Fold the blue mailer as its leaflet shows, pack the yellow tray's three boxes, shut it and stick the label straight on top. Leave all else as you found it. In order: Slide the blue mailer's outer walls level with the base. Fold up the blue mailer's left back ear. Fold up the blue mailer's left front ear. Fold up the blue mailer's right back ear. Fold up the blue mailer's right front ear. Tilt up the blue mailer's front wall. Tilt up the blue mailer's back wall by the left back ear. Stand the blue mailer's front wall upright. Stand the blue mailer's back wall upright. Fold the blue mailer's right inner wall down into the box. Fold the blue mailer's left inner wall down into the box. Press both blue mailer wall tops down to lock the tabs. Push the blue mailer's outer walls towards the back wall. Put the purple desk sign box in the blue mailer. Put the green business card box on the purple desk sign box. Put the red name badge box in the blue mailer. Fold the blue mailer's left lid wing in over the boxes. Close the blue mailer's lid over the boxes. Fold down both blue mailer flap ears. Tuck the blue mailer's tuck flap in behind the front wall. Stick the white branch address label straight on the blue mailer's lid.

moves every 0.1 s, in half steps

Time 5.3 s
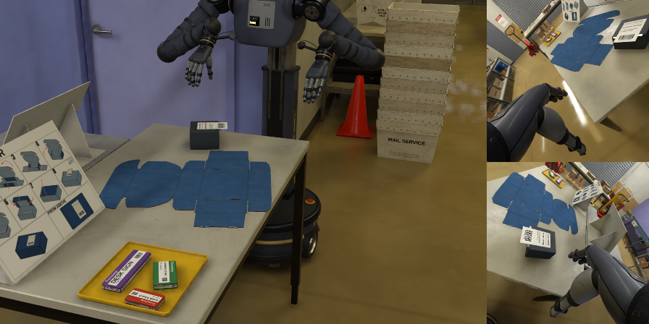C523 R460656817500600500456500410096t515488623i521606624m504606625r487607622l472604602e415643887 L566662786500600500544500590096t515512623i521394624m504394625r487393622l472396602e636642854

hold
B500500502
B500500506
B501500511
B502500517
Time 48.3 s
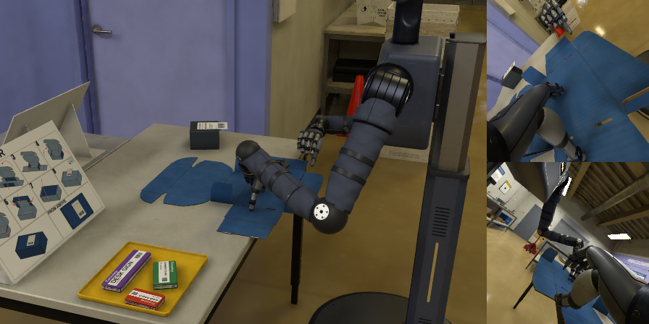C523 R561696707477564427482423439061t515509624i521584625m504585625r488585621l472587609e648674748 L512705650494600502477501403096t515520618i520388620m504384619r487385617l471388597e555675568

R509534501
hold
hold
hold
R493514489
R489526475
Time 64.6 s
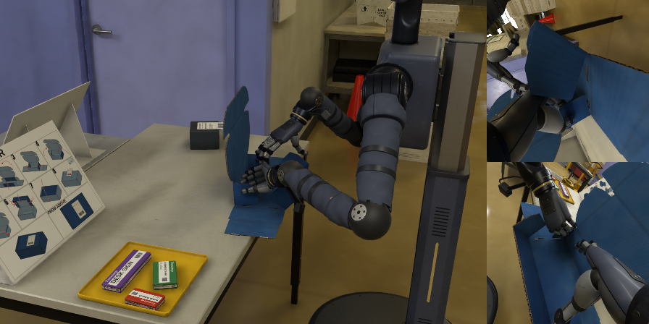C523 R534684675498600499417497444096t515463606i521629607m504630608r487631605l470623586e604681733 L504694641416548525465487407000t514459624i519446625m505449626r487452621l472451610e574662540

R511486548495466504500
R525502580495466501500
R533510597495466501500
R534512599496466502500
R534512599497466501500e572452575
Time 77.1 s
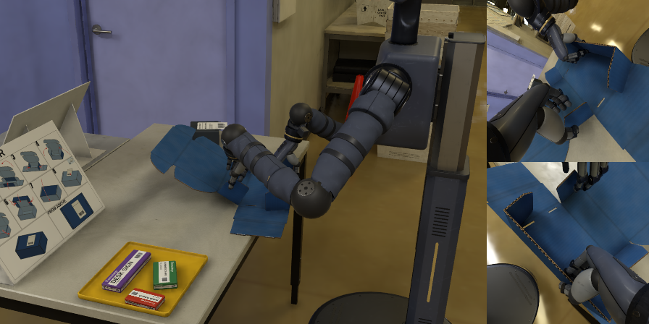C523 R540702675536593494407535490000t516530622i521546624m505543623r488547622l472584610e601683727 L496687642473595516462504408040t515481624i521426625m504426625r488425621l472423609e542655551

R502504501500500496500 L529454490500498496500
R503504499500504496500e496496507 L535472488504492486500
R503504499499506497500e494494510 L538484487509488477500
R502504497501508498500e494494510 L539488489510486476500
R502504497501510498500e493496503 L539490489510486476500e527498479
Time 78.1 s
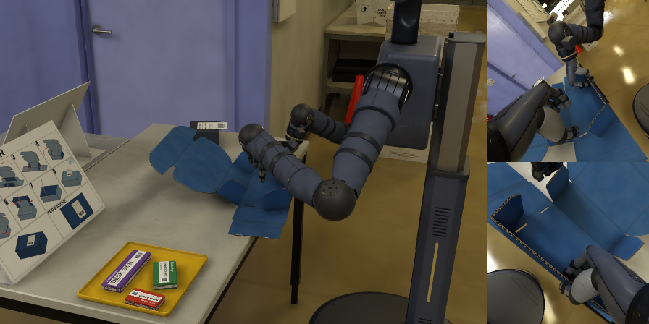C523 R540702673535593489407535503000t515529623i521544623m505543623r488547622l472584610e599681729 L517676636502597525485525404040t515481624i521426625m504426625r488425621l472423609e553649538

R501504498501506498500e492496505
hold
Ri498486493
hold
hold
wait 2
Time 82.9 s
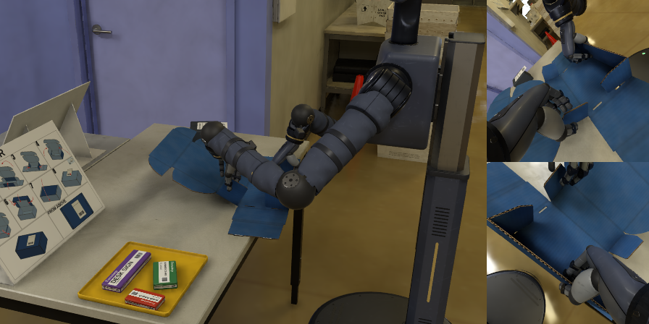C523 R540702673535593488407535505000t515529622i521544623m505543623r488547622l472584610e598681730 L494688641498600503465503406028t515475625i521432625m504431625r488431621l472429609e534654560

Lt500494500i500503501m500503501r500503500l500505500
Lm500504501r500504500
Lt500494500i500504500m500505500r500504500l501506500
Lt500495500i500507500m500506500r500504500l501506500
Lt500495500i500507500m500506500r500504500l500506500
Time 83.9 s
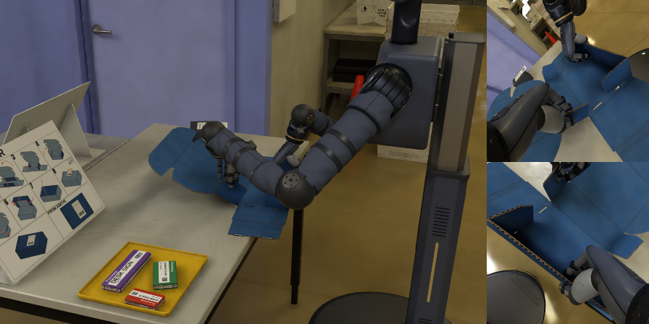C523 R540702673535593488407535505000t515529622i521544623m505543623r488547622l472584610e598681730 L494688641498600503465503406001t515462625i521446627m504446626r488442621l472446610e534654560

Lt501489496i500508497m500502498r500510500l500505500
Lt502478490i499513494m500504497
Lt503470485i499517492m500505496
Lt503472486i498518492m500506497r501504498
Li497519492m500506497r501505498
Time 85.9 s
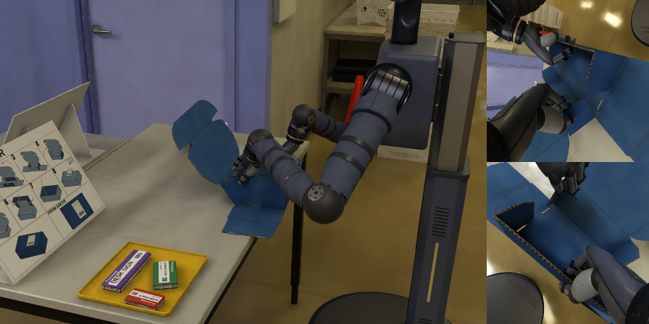C523 R539702673532594489406533506000t515530623i521544624m505543623r488547622l472584610e598681730 L501689645442579519458491410000t517458623i521445626m504449624r488452620l472450610e549656546

L518514497506500525500
L510512499502500515500
L503508499501500505500
hold
hold
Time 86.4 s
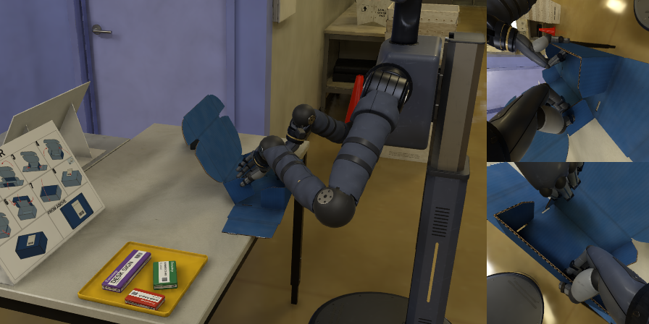C523 R539701673532594489406533506000t515530623i521545624m505543624r488547622l472584610e598681730 L503689645435573521459489409000t516458623i519445626m504448624r488452620l472450610e554656543

L513518498503496511500
L526528495506494525500
L531536491508496530500
R499504502501498498500 L524536491509498528500
L513528494506500517500
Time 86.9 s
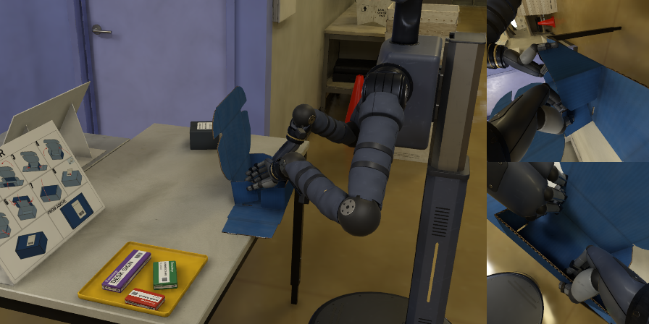C523 R539701673532594489406533506000t516531623i521545624m505543624r488547622l472584610e598681730 L508693644420556523464488407000t515458623i519445626m504448624r488451620l472450610e568660539

Lr501502499
L494512499498500499500
hold
hold
R501504498501502498500 L495514497
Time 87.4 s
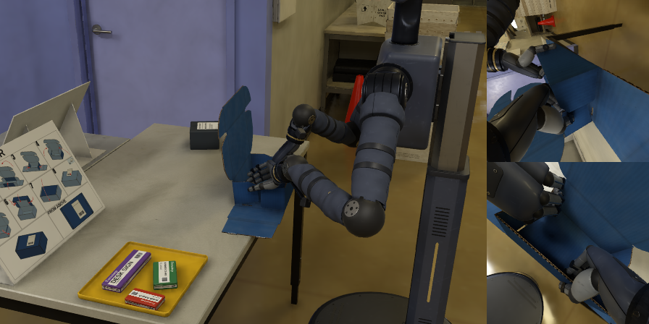C523 R539701673532594489406533506000t516531623i521545624m505543624r488547622l472584610e598681730 L509693644418553524464487407000t514458623i519445626m504448624r488451620l472450610e570660539

R502504497501504498500 L498516496498502499500
R503504495 L496516495498504499500
R506506494499502497500 L496516495498504499500t501476489m500503499
R506504494499504497500 L496516495498504499500
R506504494499504497500t500521493 L499516495
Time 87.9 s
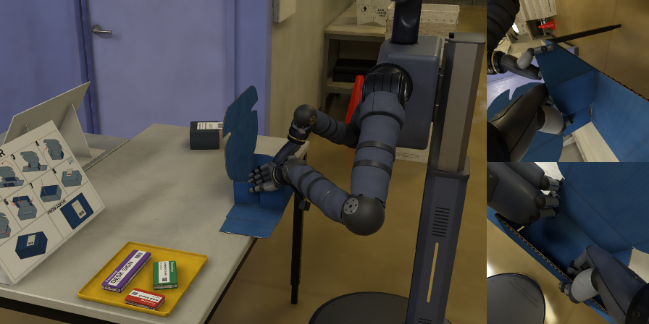C523 R540701672532594488406533509000t516531623i521545624m505543624r488547622l472584610e598681729 L509694643418551527461487409000t514458623i519445626m504448625r488451620l472450610e570658537

hold
hold
L495512497
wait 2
L495512497499500502500
L495514497501500505500
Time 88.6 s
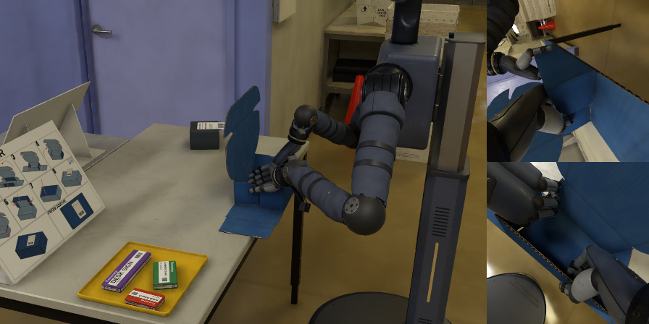C523 R540701672532594488406533510000t515531623i521545624m505543624r488547622l472584610e599681729 L510694643417549528461487409000t514458623i519445626m504448625r488451620l472450610e570657537

L495514497500500507500t502476489i500523489r500503498
L495512497500500507500
L494512499
Li498522490
hold
hold
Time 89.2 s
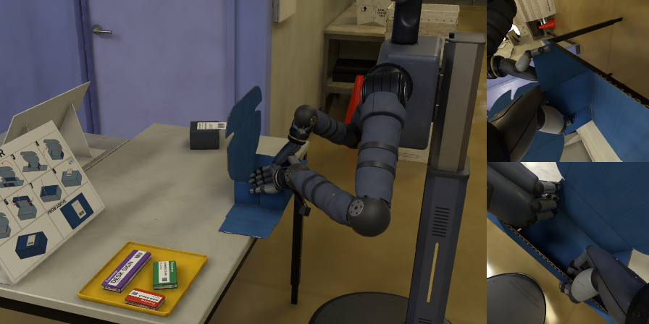C523 R540701672532594488406533510000t515531623i521545624m505543624r488547622l472584610e599681729 L510694643415544529462486409000t515459624i521446626m504448625r488452620l472450610e573658536

L494512499499498502500
L494512499500498504500
L492512498499498506500
L492512498499500506500
L495514497500500504500
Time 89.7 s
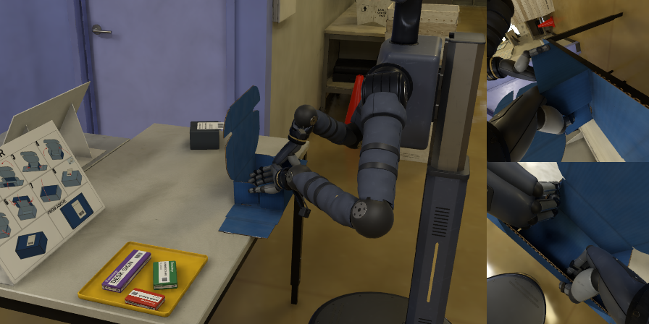C523 R540701672532594488406533510000t515531623i521545624m505543624r488547622l472584610e599681729 L509694643413541529462486408000t515459623i521446626m504448625r488451620l472450610e575659537

L495514497
hold
hold
Rt500511497i499492497m500497498 L495516497500500504500
Rt500501500i500499500m500499500
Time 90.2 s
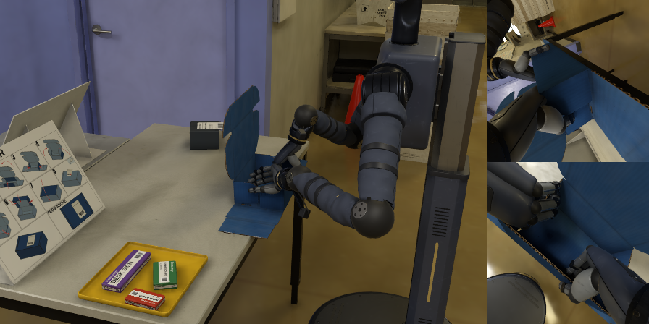C523 R540701672532594488406533510000t515531623i521546624m504544624r488547622l472584610e599681729 L509694643413540530462486408000t515459623i521446626m504448625r488451620l472450610e575659537

Rt500498500i500501500m500502500r500502500l500502500 L495518497500498504500
R498502499t500497500i500502501m500503500r500503500l501500501
R498498499t500497500i500504501m500505500r500505500l500504500 Lt503473487i498519491m501506496r500500501
R498496499500500500500t500493500i500512500m500511501r500512500l500505499
Rt500483501i500528499m500527503r498523502l499513495
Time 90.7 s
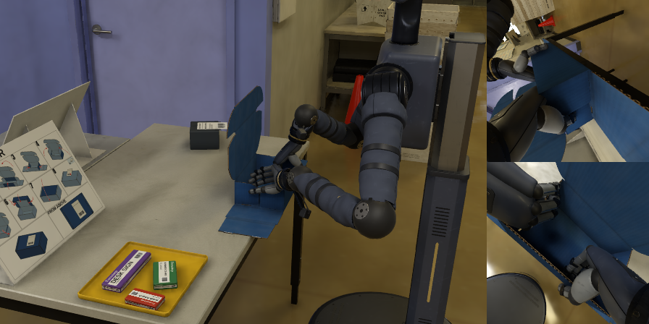C523 R541701672532594488406533510009t515526623i521551625m504549624r488553621l472588610e598681729 L510694643413539529463486408000t519459624i527446626m505449624r488451621l472450610e576660537

Rt500485501i499523500m500522502r499518501 Li493518492r500501499
Rt500492501i500517501m500513500r500510500l500508497
Rt500501500i500505501m500507499r501504499l501502499
Rt500506500i500501500r501504499l501498501
Rt500506500r500504499l501496502
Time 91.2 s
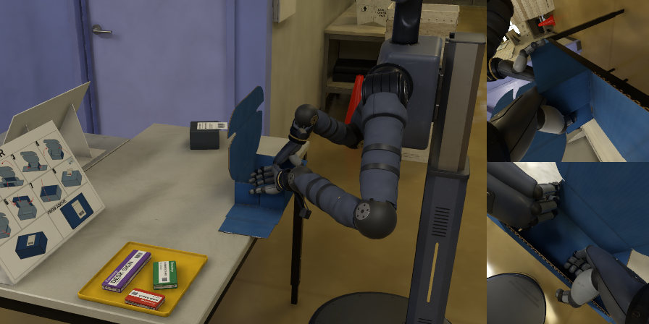C523 R541701671532594488406533510043t516516624i521574625m504574625r488573622l472597606e598681728 L510694643412539529463486408000t520459624i528446626m505449623r488453620l472450610e577660537

R496502500r500503500l500495502
Rl500494502
Rl500494502
R497502501l500494501
Rl500494501
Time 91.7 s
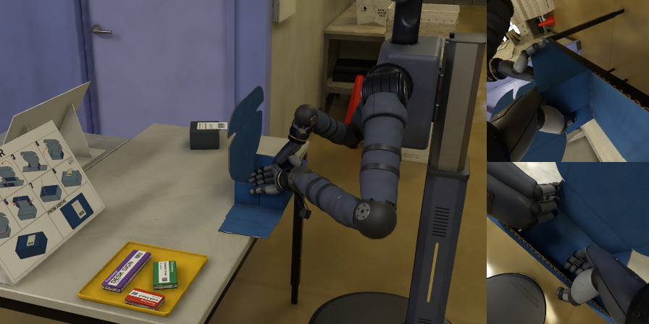C523 R541701671532594488406533510040t516519624i521574625m504575625r488575622l472588609e598681728 L510694643412539529463486408000t520459624i528446626m505449623r488453620l472450610e577660537

Rl500494500
R498488503500494504500t499491500i500509500m500509500r500509500l501502500
R499464506502484513500t499483500i500518500m500516500r500514500l500511497 L492518498498500503500
R496448507502474520500t500477500i500525500m500519501r500524500l500517495
R496450507502470520500t501476498i500522499m500526498r500526499l500518491 L492518498500500504500
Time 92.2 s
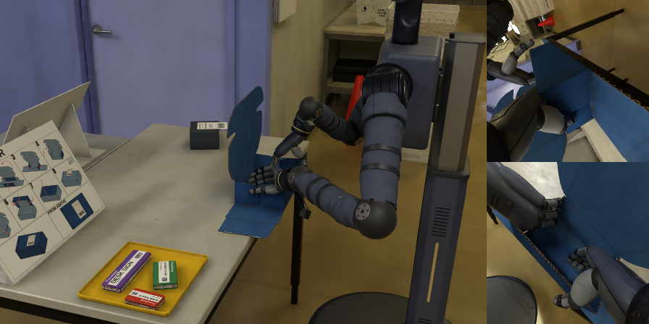C523 R540694673524597492403524500071t515505625i521591626m504589626r488589622l473595607e597680732 L510694643412538529463486408000t520459624i528446626m505449623r488453620l472450610e577660537

R493460508501470517500t501475494i500524493m500524496r500526494l499523485
R491468507500470516500t500476491i500525487m500526489r500527486l498522483 L492518498498500503500
R489470507498470515500t501475485i500523485m500521487r500524484l498515487
R489472507498468515500t499483488
R489472507498468515500t498490490i500509492m500510492l499504495
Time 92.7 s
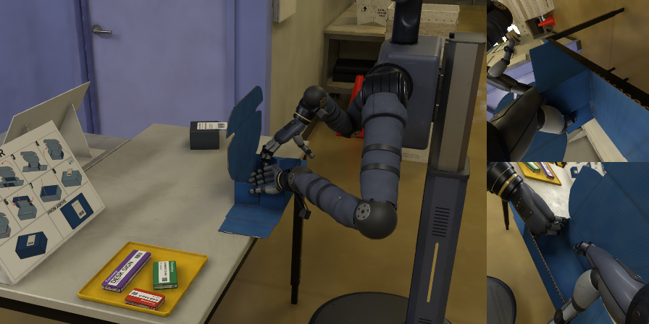C523 R538684675508600497405507468096t516468611i521627610m504625612r488630606l471620589e595676740 L510694643412538529463486408000t520459624i528446626m505449624r488453620l472450610e577660537

R489474510498470515500t499494494i500504496m500507495l499504495
R497480521497468512500t500498497r500501499
R506490536497466510500
R517498557498468508500l499503496
R527508572497468505500
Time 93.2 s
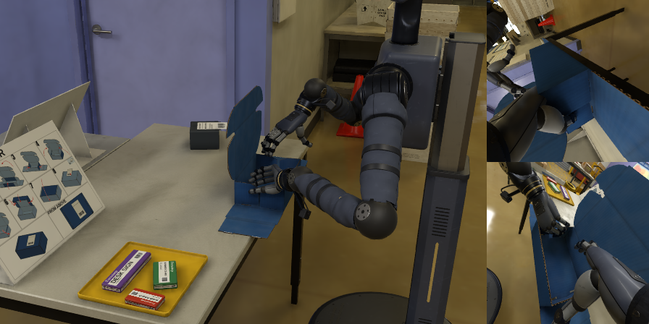C523 R539680682499600497417498444096t515464606i521630607m504631608r488631604l470623586e602669754 L510694643412538529463486408000t520459624i528446626m505449624r488453620l472450610e577660537

R531514581495466504500
R532516584495464504500
R533516582495466504500
R533516582498466503500
R533516582498466503500
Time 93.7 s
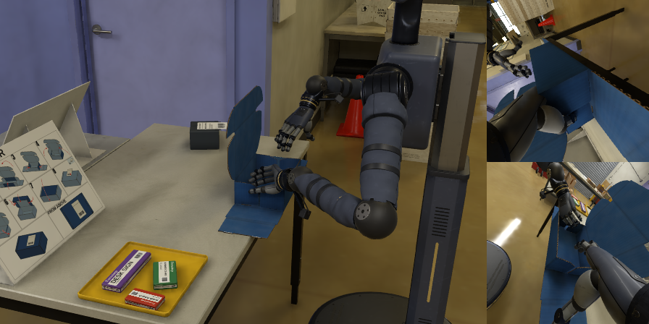C523 R549684707496600493443492418096t515464606i521630607m504631608r488631604l470623585e625652775 L510694643412537529463486408000t520459624i528446626m505449624r488453620l472450610e577660537

R534518580496466502500
R542530569496468502500
R554550553499474502500
R563564540502478501500
R564570533502480501500
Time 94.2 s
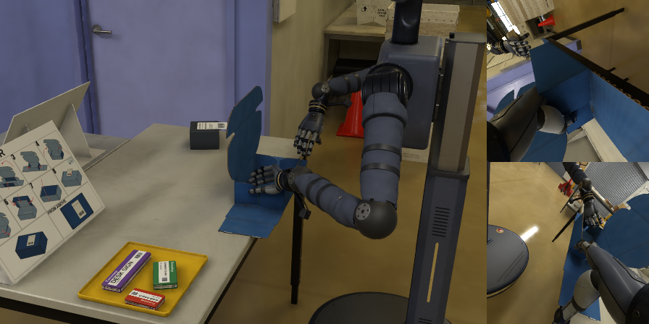C523 R564696722495599490465489407096t515464606i521630607m504631608r488631604l470623585e641635781 L510694643412537529463486408000t520459624i528446626m505449624r488453620l472450610e577660537

R559570530501484503500
R550568525496490502500
R537558520490502506500
R526546515483514509500
R519540511479520511500
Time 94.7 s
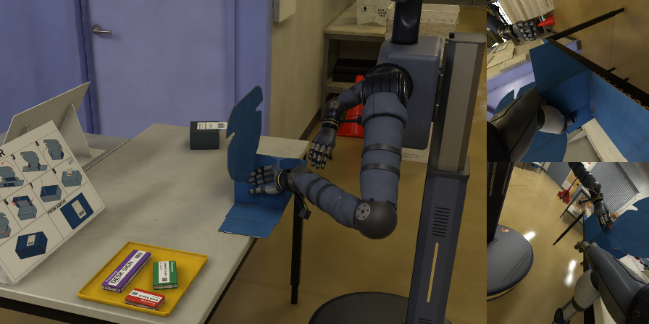C523 R575711727489598481465479409096t515464606i521630607m504631608r488631604l470623585e649629781 L510694643412537529463486408000t520459624i528446626m505449624r488453620l472450610e577660537

R515540509478524510500
R513542510478524510500
R511542509478524513500
R511542509478524513500
R512542507478524510500
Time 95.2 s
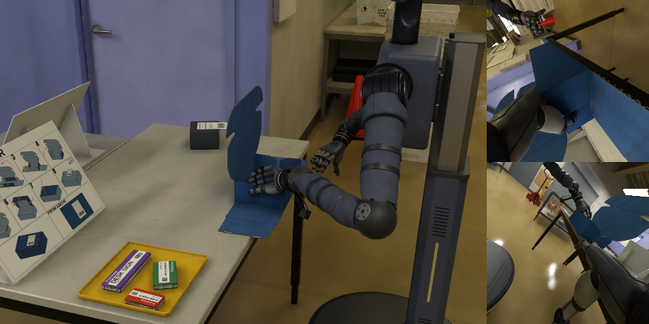C523 R579722729472590466450456426096t515464606i521630607m504631608r488631604l470623585e659637774 L510694643412537529463486408000t520459624i528446626m505449624r488453620l472450610e577660537

R512542507478524510500e553570431
R512542507478524513500e551576418
R510534506483518509500e533558433
R503518502493510503500e512526468
hold
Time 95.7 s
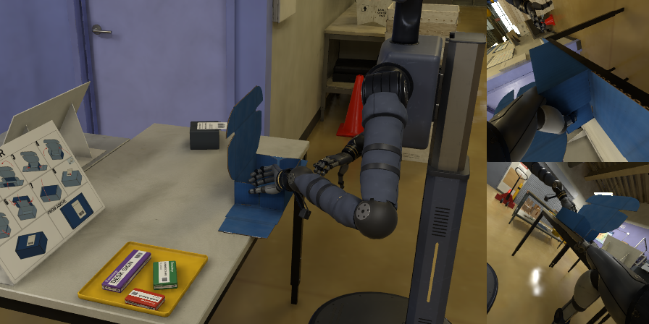C523 R581729730460582459443442441096t515464606i521630607m504631608r488631604l470623585e669652758 L510694643412537529463486408000t520459624i528446626m505449624r488453620l472450610e577660537

R497500501500500500500
hold
hold
R468506502502500508500t500506506i500492507m500491507r500491507l502492509e490530482
R440512506506500517500t500512510i500488510m500488510r500487510l502489511e476554470
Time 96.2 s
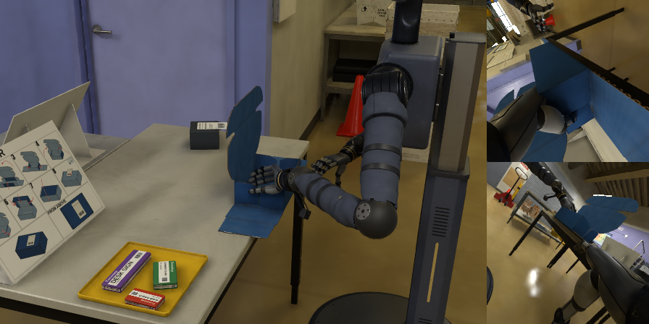C523 R577730731456580460446440441096t515466609i521626610m504627611r488627608l471619590e668654756 L510694643412537529463486408000t520459624i528446626m505449624r488453620l472450610e577660537

R429514509507500520500m500488510r500488510l502488511
R434508510507500520500t500509506i500488508m500488508r500488508l500488509
R457484502503500514500t500506504i500488508m500487508r500488508l500489508
R482456494501498505500i500489507m500487506r500488506l500488507
R493442491502498501500t500504502i500488506m500488504r500488504l500490505
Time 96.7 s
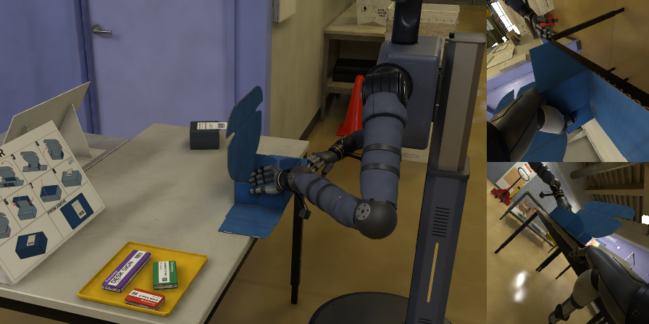C523 R565725731447576462454436438096t515479619i521609623m504607625r488608621l472599605e663662753 L510694643412537529463486408000t520459624i528446626m505449624r488453620l472450610e577660537

R492438493502496501500t500504502i500486503m500488501r500488501l500492504e514464527
R487426490503486502500t500509504i500488501m500487500r500487500l500490503e498454546
R483412490504474500500t500510505i500488500m500488500r500488500l500496502
R478412487503466499500t500511504i500490500m500488500r500488500l500495501
R476422481503464499500t500510502i500494500m500495500r500495500
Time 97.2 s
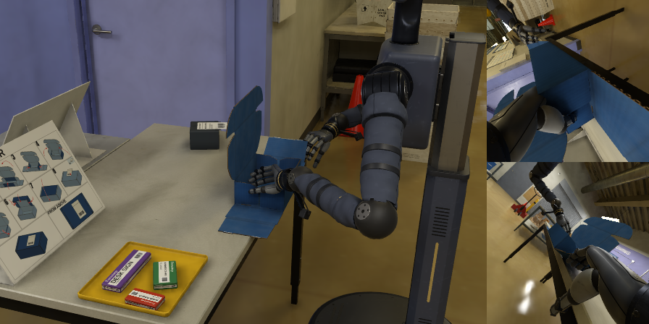C523 R562703728455577455468438428083t515491624i521589626m504588625r488588622l472588609e661650765 L510694643412537529463486408000t520459624i528446626m505449623r488453620l472450610e577660537

R476430474503462499500t500511501i500495500m500495500r500496500l500498500
R474434469503462499500t500510500i500497500e439488536
R468442464501464498500t500509499e431502526
R463448460500464496500t500504500i500499500
R453456458497464493500t500506501i500495500m499498500
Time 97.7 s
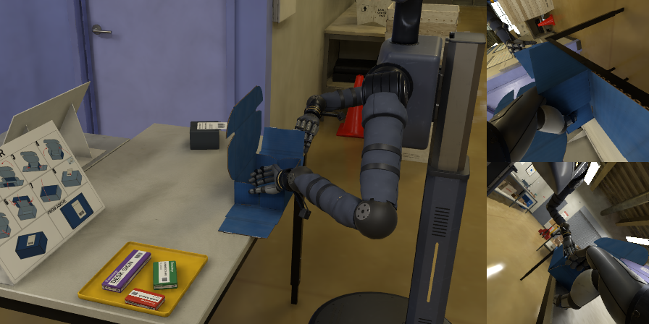C523 R555687718474578444494440420065t515505625i521585625m505584625r488586622l472587609e644649774 L510694643412537529463486408000t520459624i528446626m505449624r488453620l472450610e577660537

R445466460493466491500t501516500i500490499m499496499
R439476457488468488500t501524498i500486499m500494499
R439484454488472486500i500491499
R452492460488484486500t499491500i500509501m500504501r499501500
R471498471487498487500m500506501
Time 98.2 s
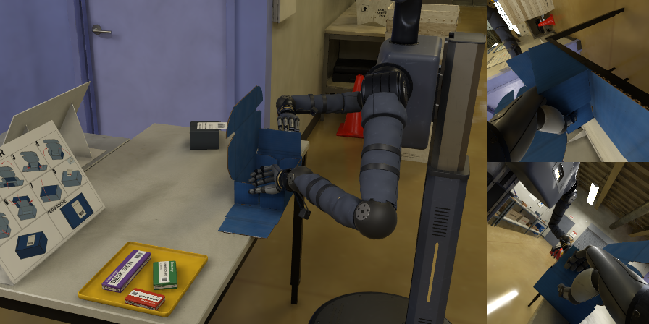C523 R542682707497573432505432427045t515520624i521578625m504581625r488585622l472587609e617661767 L510694643412538529463486408000t520459624i528446626m505449624r488453620l472450610e577660537

R491500480490514489500t499484501
R502502489496524491500
R505502496499518495500
hold
Rr500501500
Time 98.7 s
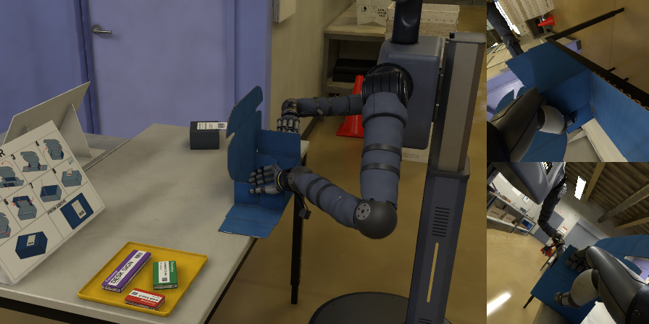C523 R542682705492571430493429430061t515509625i521585626m504584625r487585622l472587609e621662766 L510694643412537529463486408000t520459624i528446626m505449623r488453620l472450610e577660537

hold
R498500496500502500500t500505500i500498500m500496500r500496500l500495500
R496496479503508499500i500490500m500495500r500495500l500494500
R495494462508512498500m500495500r500495500e510494506
R491498453511510497500t500504500i500496500m500495500r500495500l500495500e500494504
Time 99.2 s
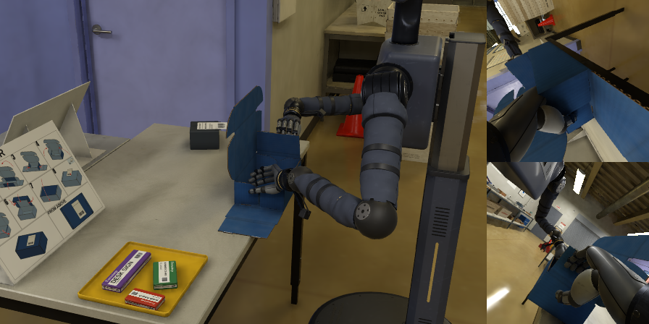C523 R542681699489573433488432428049t515514625i521576626m504578625r487580622l472581609e623662767 L510694643412537529463486408000t520459624i528446626m505449624r488453620l472450610e577660537

R490502454514506497500t500504499i500498499m500496500r500495500
R493508461523502497500t500504500r500497500
R497512470531500495500t500501500i500499500m500501501
R499516478535500493500t501506500i500497500m500501501
R499520483535500493500t501511498i500494499m500499500
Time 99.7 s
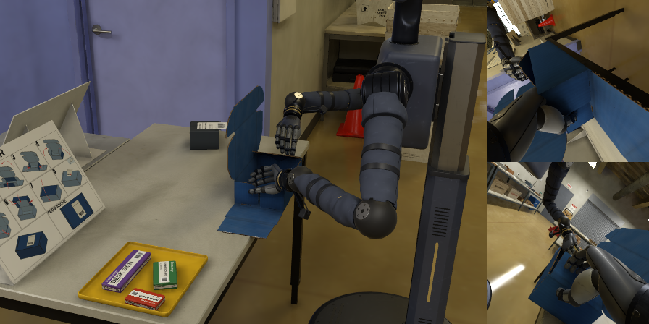C523 R541684692491588453484453413040t515519624i521573625m504574625r487576622l472578609e617658769 L509694643412537529463486408000t520459624i528446626m505449624r488453620l472450610e577660537

R497526486535500493500t500501500i500501500m500502501
R497532489535498493500
R496538491535498493500i501505501
R495546492535500495500m500502501
R494556494535500495500
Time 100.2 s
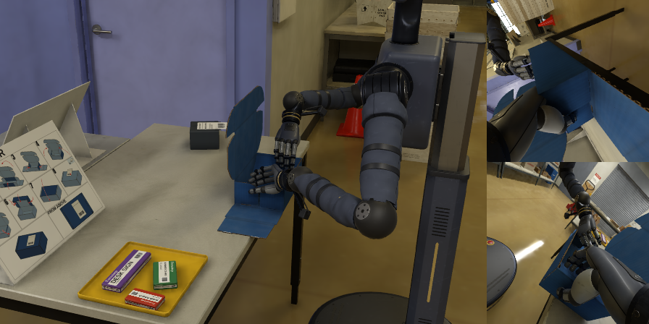C523 R541694690497599484483483403043t515519624i521577625m504577626r487576622l472578609e607657769 L509694643412537529463486408000t520459624i528446626m505449624r488453620l472450610e577660537

R496560495534500494500t500499500
R497540498521500496500i500498500m500499500
hold
Ri500497500
Rm500499500
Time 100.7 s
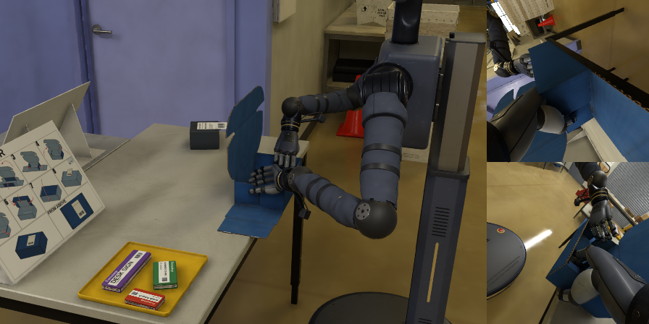C523 R541700690499600496482496402044t515518624i521577626m504576626r487576622l472578609e603658766 L509694643412537529463486408000t520459624i528446626m505449624r488453620l472450610e577660537

Ri499496500m500498500
Rt500504500i499499500m500495500r500496500l500495500
R500504504500496500500t500505500m500494500r500495500
R500504507501494498500m500499500r500495500l500495500
R500504507501492498500t500504500m500500499r500495500l500495500
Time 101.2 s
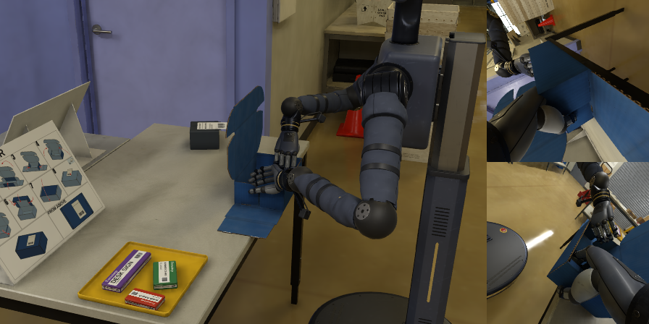C523 R541701691500600496485496401038t515523624i520577626m504575626r487571622l472573609e603658766 L509694643412537529463486408000t520459624i528446626m505449624r488453620l472450610e577660537

R500502507500490500500t500504500r500495500l500495500
R500502507496492500500t500504500r501500500l500495500
R499500509491494499500t500504500i501499500r500501500l501495500
R499500509490494501500t500504500m500499500l501495500
R499498509488494500500t500504500l500495500
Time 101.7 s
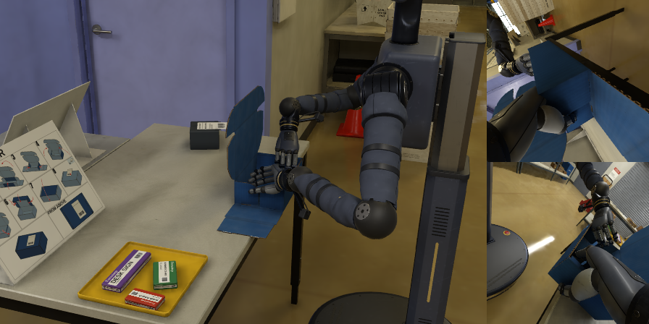C523 R542701692499600491492491401035t515528624i521579626m504576626r487572622l473566609e604658767 L509694643412537529463486408000t520459624i528446626m505449624r488453620l472450610e577660537

R499498509488494500500t500504500r500499500l500495500
R498498508490494501500t500504500i500498500l500495500
R497500505493496500500t500503500i500499500l500501500
R498500503t500504500
Rt500504498i500496499m500498499l501510500
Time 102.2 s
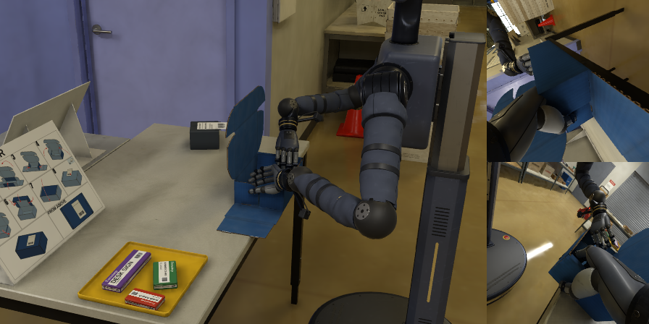C523 R542700693499599484496484401030t515533625i521580626m504575626r487571622l472563609e606658767 L509694643412538529463486408000t520459624i528446626m505449624r488453620l472450610e577660537

Rt501514495i500489498m500494498r500498499
Rt502523490i499483497m501491497
Rr500498499
Rt501516494i500488498m500494499
Rm500495499
hold
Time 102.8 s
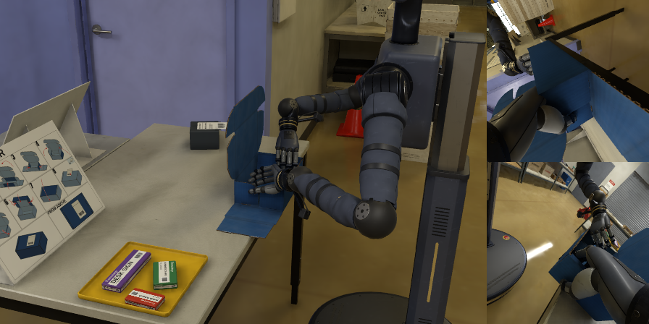C523 R542700693499599484496484401024t516536623i521577625m504573625r487569621l473572610e606658767 L509694643412537529463486408000t520459624i528446626m505449624r488453620l472450610e577660537

Rt502519493i500487498m500494499r500499500l500499500
Rt502521491i499486497m500493498r500498500
Rt502524490i499484497
Rt502521491i499486497r500499500
Rt501515494i500490498m500496499r500501500l499501500
Rt502518493i500489498m500496499r500502500
